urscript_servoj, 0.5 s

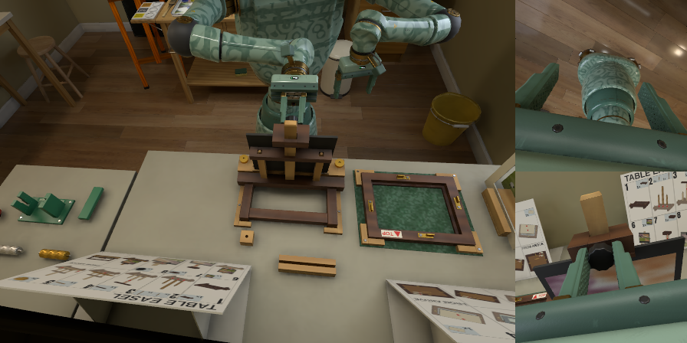R joints 108 24 -103 107 56 -117 -39, 639 -121 1119, 95 -26 -17, -27 -96 0, 28. L joints 82 38 -70 123 132 -132 130, 399 137 964, 0 0 -100, -1 -100 0, 97. Torso joints 292. Base. Camera 1097 -232 1584, -58 2 -81, 15 99 -8
servoj([1.8896, 0.4159, -1.8021, 1.8678, 0.9702, -2.0370, -0.6724]) # right
rq_move(190) # right
servoj([1.4314, 0.6554, -1.2273, 2.1485, 2.3028, -2.3091, 2.2710]) # left
rq_move(30) # left
set_torso([0.292])
set_base([0.000, 0.000, 0.0000])

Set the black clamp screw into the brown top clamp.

servoj([1.8003, 0.4293, -1.6987, 1.8664, 0.9195, -2.0705, -0.3848]) # right
rq_move(204) # right
servoj([1.4312, 0.6557, -1.2270, 2.1479, 2.3028, -2.3092, 2.2702]) # left
